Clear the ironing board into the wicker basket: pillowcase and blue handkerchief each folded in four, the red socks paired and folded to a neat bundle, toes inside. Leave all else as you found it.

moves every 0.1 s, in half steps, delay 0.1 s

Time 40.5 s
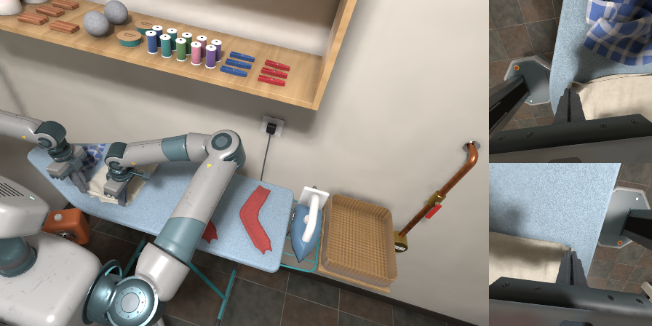C546 R414738410485599505473500404003e504648396 L376738421515599495527500596003e284651416

hold
L500500496
R500500498500500502500 L497498486
R500498498502500506500 L494496472
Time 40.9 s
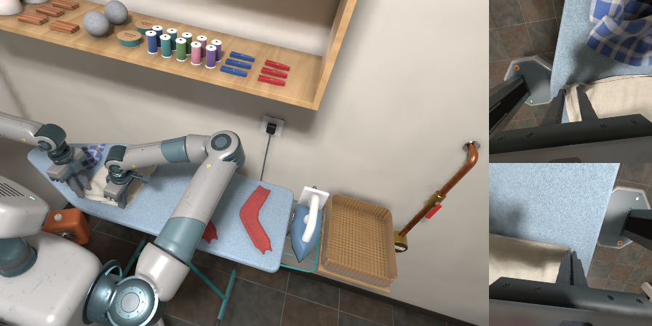C546 R413740408485599505473500404003e504649396 L376740419515599495527500596030e284652416

R500498498501500508500 L491492459502500502500e494490494
R502496496503500512500 L491484457502500504500e502480494
R502498498505500514500 L496464474503500512500
R502498498505500516500 L500446496505500520500
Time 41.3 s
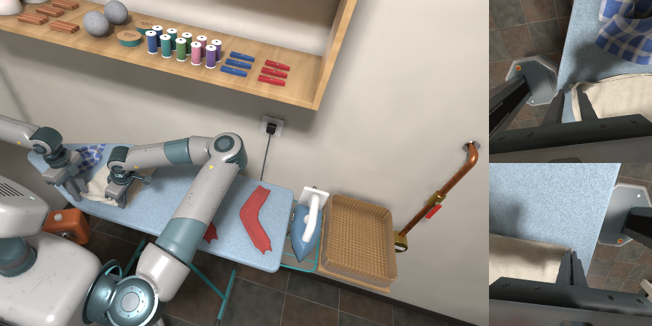C546 R413740408482598505473500404003e507650395 L375739414514599496527500596030e283651415

R502498498505500516500 L505438510506500523500
R502498498505500514500 L507446515506500523500
R500498498503500510500 L505464510
L502480504
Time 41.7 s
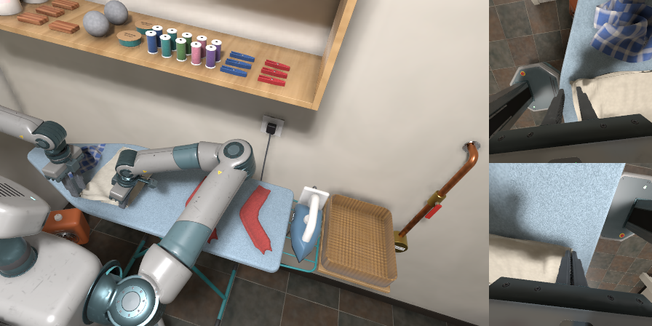C546 R414740408474596508473500404003e513653393 L375732414505600498527500596030e290642417

hold
hold
hold
hold
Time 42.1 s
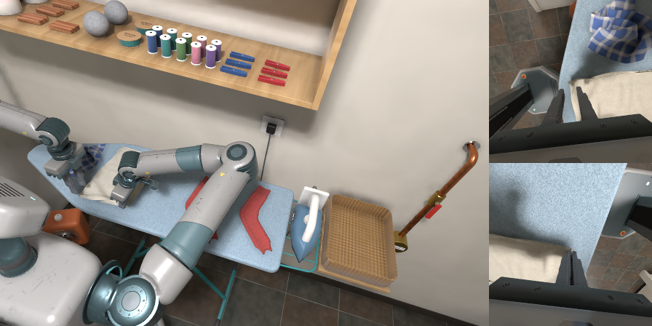C546 R413740408471595509473500404003e515654392 L375728416500600500527500596030e293639417

hold
L504516500502500500503
L506532502504498498500e513514513
L508548505506498498500e517516517
L508552505506498498500
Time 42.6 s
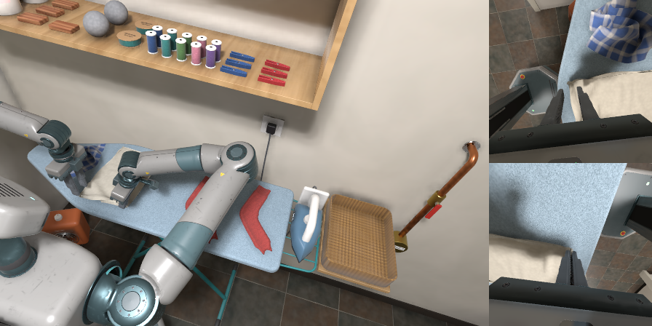C546 R413740408471595509473500404003e515654392 L375731416500600501527499596033e294640418

L508550503
L506544500504500498500
L502536500
L500530498
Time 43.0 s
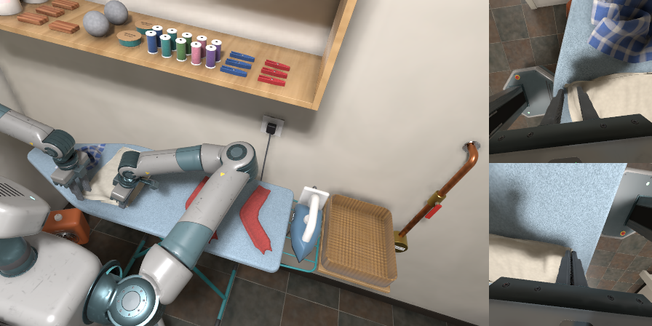C546 R413740408471595509473500404003e515654392 L376739417501600503526497596033e296644421

L500520498
hold
L502512502
L504512506500500500489
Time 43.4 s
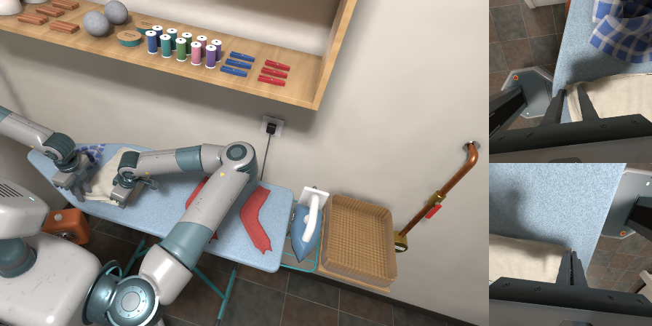C546 R413740408471595509473501404003e515654392 L376742417501600504527496596033e296646422

L505512512500500500500
L505512512500500500490
L505512516
L503512512500500502494
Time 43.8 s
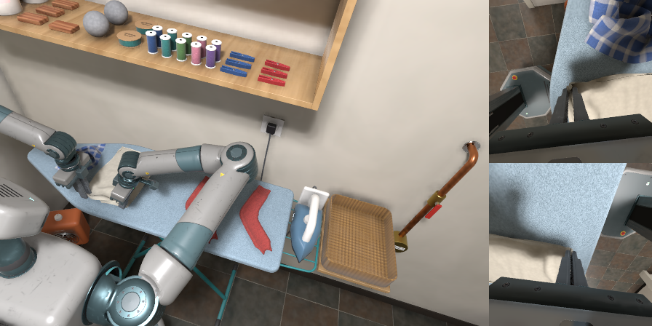C546 R413740408471595509473501404003e515654392 L377742419502600504527495596011e296646422

L503512512500500502495
hold
hold
hold
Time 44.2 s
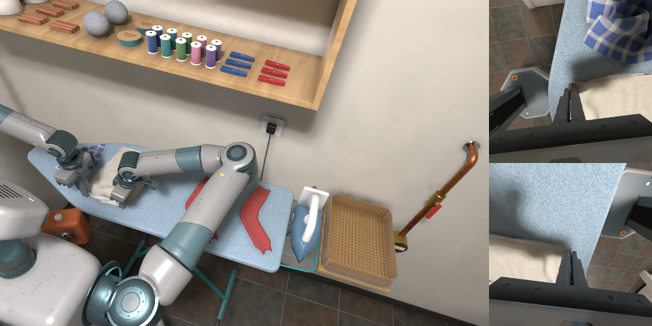C546 R413740408471595509473501404003e515655392 L377742420501600504527496596003e297646423

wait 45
R502498500 L502510504
R502490504 L503496508498500502500
R503478510 L503478512496500502500
R507464519e505478490 L505456518494500502500e503476492
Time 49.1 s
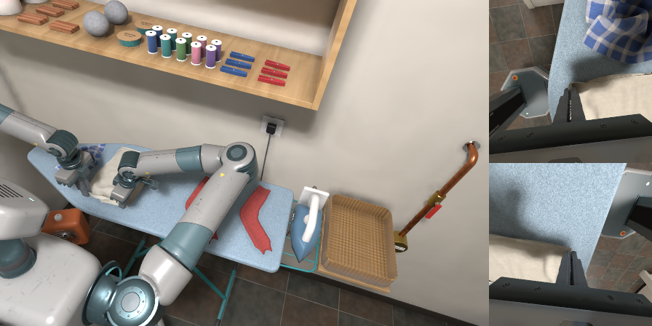C546 R413740408471595509473501404003e515654392 L377742420501600504527496596003e297646423

R508452527e507474488 L508434523494500502500
R513440539e507472486 L512424531
R517434549 L515424541
R516438551 L513434543
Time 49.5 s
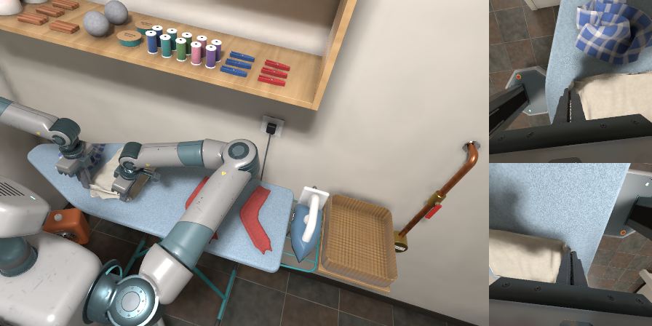C546 R414734412471595508473500404003e516650390 L378735424500600500527500596004e297642421

R513450541 L512448535
R508468525 L509468521
R503484510 L503484508
hold
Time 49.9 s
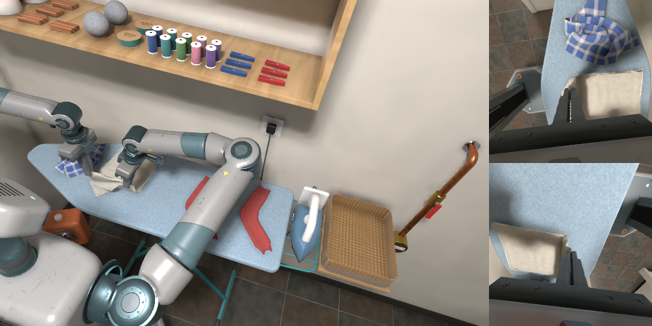C546 R417724421470595508473500404003e517647389 L380724431500600499527501596004e298638420

hold
hold
R505490510498500500500 L505488510
R508476525 L510476527498498502500
R515458547494500502500 L518458551496498502500
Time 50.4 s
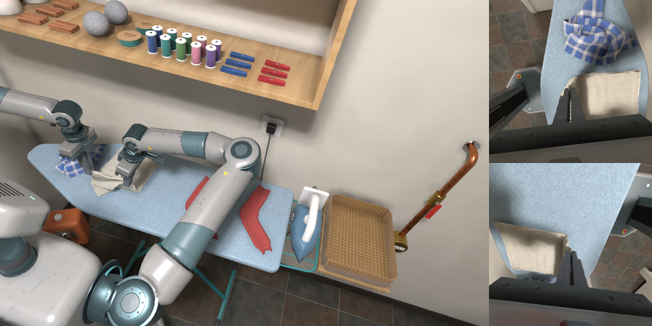C546 R417723421471595508473500404003e516647389 L380723432500600500527500596004e298638420

R519446566494498504500 L523448570494500504500e539486513
R524448582492498503500 L530452588492500503500e553490520
R526458590492498503500 L533464597492500503500e566500529
R526478590492498503500 L533488601490500503500e572514535
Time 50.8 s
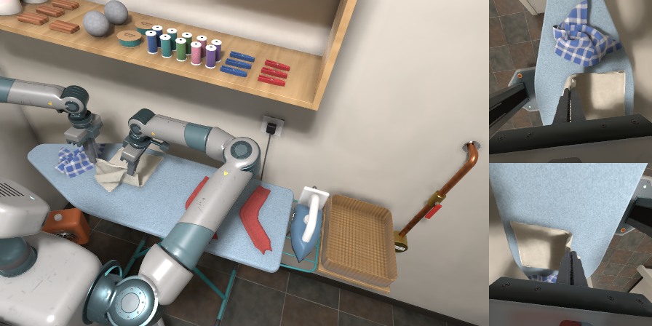C546 R420716431469595504474496403003e516647389 L384716442499600496527504596004e304636422

R524498588492500501500 L531512598492500501500
R522520582492500501500 L529534594492500501500
R519530576492500501500 L528548588492500503500
R517538569492498503500 L526558582494500504500
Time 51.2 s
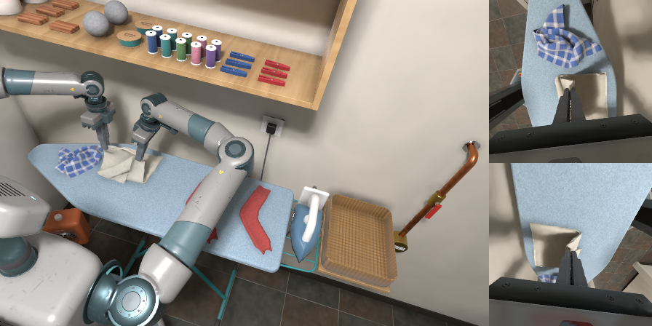C546 R424714447468595499475490404003e511652394 L389716459498599490526511596004e315639428

R516540561 L525562576496500504500
R513540549496500502500 L520558562498500502500
R509536539498500500500 L515554547498500500500
R504534526 L510552533
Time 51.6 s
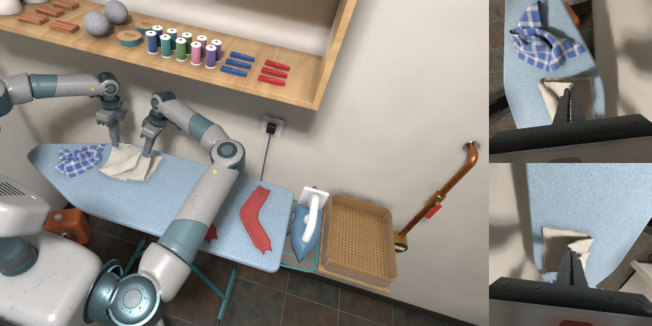C546 R426721458467594494476485404003e506659398 L393726473496599485526516595004e326648434

R503534520 L508552527
R501534514 L507550521e531532514
R501530510 L505546516502500500526
R502520506 L503530508
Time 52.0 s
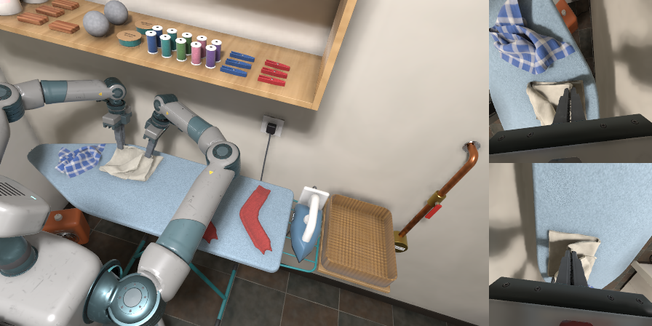C546 R427727462467594493476485404003e503663400 L394735478496599484526516595004e331654436

hold
L502502498500500500500
hold
L500498498
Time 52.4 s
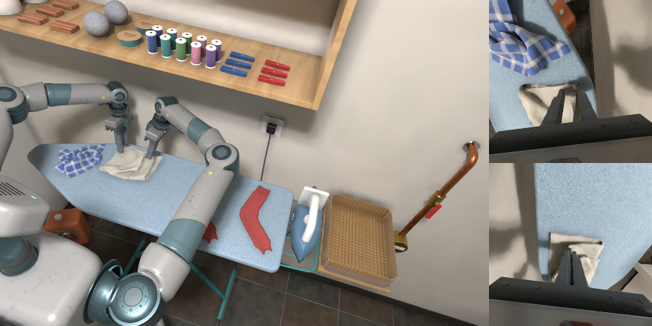C546 R427730463467594494476485404003e503665401 L395739480496599485526516595030e332656437

R500498498 L500498498
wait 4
R500496498
L500496498
hold
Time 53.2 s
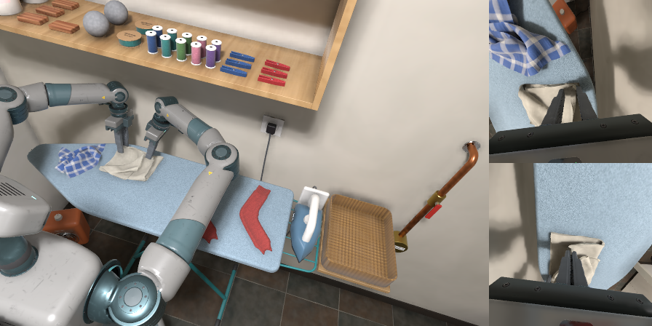C546 R427730463467594494476485404003e502665401 L395739480496599484526516595030e332656437

hold
hold
R500498496 L503494510
L508486525
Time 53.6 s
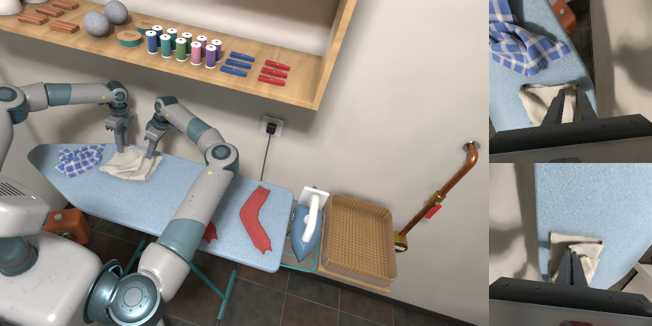C546 R426730464467594494476485404003e502665401 L395739480496599484526516595030e332656437

L510468533504500500500
L508448531510498499500
L503426512516492497500
L497416492518482495500
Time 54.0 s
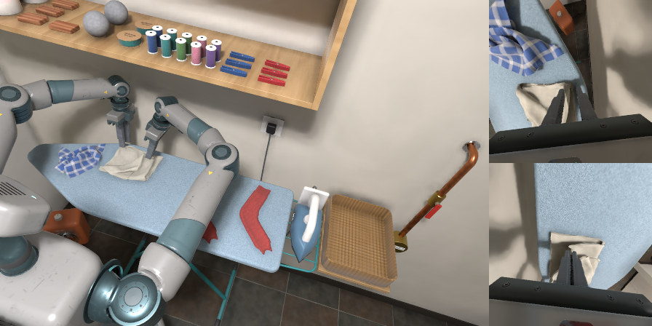C546 R427730464467594494476485404003e502665401 L396734485496599487526513596030e335655437

L492430465516466497500
L488450445512450499500e452444475
R500498498 L489472431508438501500e456452475
L491480425506432500500
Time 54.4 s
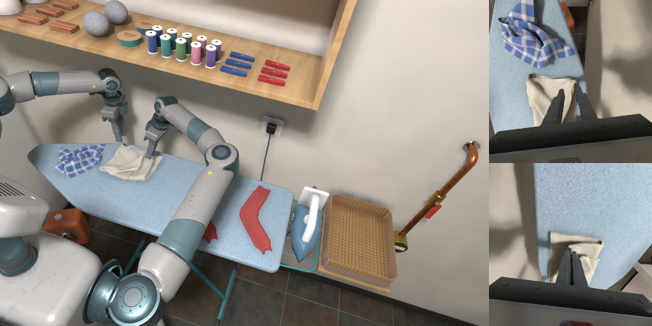C546 R426730463467594494476485404003e502665401 L395723480499600496506504600030e328646433

L494488421504430500500
L498492420504430500500
L502496420502428502500
L509500422502428502500
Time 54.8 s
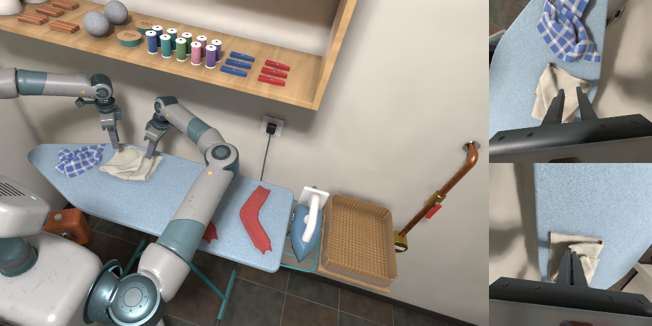C546 R426730463467594494476485404003e502665401 L394721467500600499466501594030e320638429

L515506423502428502500e511462485
L523510423502430502500
L530514422502430502500
L534516422502430502500
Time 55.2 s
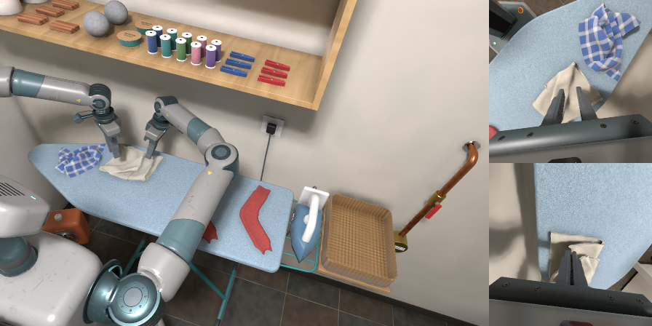C546 R426730463467594494476485404003e502665401 L397722455499600501432499573030e320631425

L537518424502430504500
L537518428502434504500
L530516440502444502500
L523512454502458502500
